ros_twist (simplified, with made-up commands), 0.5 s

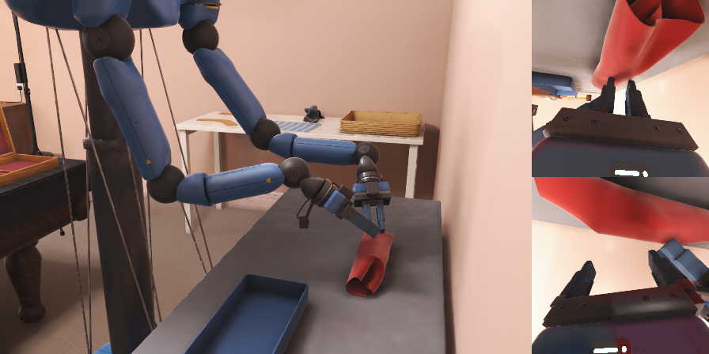R 671 -65 125, 81 14 -57, -33 91 -24, 94. L 676 26 87, 26 -67 -70, 96 28 9, 22. Base. Camera 815 -1122 568, -35 89 -29, 93 36 -1

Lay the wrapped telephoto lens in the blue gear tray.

right_twist: {linear: {x: -0.014, y: 0.020, z: -0.022}, angular: {x: -0.74, y: 0.44, z: 0.82}}
right_gripper: {position: 0.094}
left_twist: {linear: {x: 0.000, y: 0.000, z: 0.000}, angular: {x: 0.00, y: 0.00, z: 0.00}}
left_gripper: {position: 0.022}
cmd_vel: {linear: {x: 0.000, y: 0.000}, angular: {z: 0.000}}
